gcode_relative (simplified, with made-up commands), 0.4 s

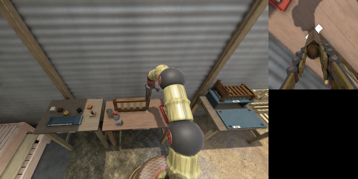R 716 -72 233, 1 0 -100, -68 73 -1, 27. Camera 59 178 1082, 67 -10 -73, -15 -99 0

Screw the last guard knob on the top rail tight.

G91 G1 X-0.3 Y-0.1 Z0.4 A0.3 B0.3 C-37.2 S16.6
